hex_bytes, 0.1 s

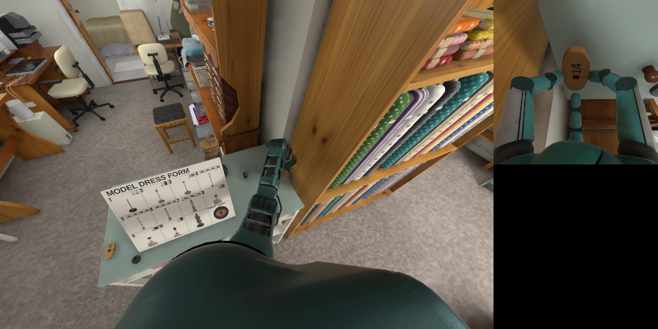R 162 696 532, -14 91 38, -97 -21 15, 43, tips 0 -31 152, 27 15 152, -24 14 151. Base. Head -24 52. Camera 1543, 0 79 61, 100 0 0

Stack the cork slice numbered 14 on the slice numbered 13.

7DB88C7AF7F484E77BCEC800800800800800800800800800800800800800800
